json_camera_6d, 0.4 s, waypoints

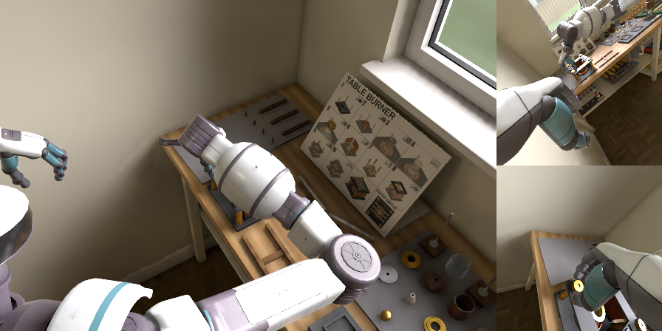R -104 -7 1295, 2 67 74, 23 -73 65, 28, tips 21 34 153, 34 83 155, 9 82 154. L -518 29 1104, 1 66 75, -93 28 -23, 58, tips 21 -19 153, 30 -97 154, 6 -97 155. Base. Camera 1100, 0 -66 -75
{"right": {"position": [-0.104, -0.007, 1.295], "rotation": [-0.974, -0.159, 0.163, 0.227, -0.727, 0.648], "gripper": 0.028, "thumb": [0.021, 0.034, 0.153], "index": [0.034, 0.083, 0.155], "middle": [0.009, 0.082, 0.154]}, "left": {"position": [-0.518, 0.029, 1.104], "rotation": [0.364, 0.701, -0.614, -0.931, 0.280, -0.233], "gripper": 0.058, "thumb": [0.021, -0.019, 0.153], "index": [0.030, -0.097, 0.154], "middle": [0.006, -0.097, 0.155]}, "base": [0.000, 0.000, 0.000]}

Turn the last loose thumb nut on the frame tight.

{"right": {"position": [-0.103, -0.008, 1.294], "rotation": [-0.874, 0.363, -0.325, -0.487, -0.655, 0.579], "gripper": 0.028, "thumb": [0.021, 0.034, 0.153], "index": [0.034, 0.083, 0.155], "middle": [0.009, 0.082, 0.154]}, "left": {"position": [-0.519, 0.029, 1.105], "rotation": [0.364, 0.700, -0.614, -0.931, 0.279, -0.234], "gripper": 0.058, "thumb": [0.022, -0.019, 0.153], "index": [0.030, -0.098, 0.155], "middle": [0.006, -0.097, 0.154]}, "base": [0.000, 0.000, 0.000]}
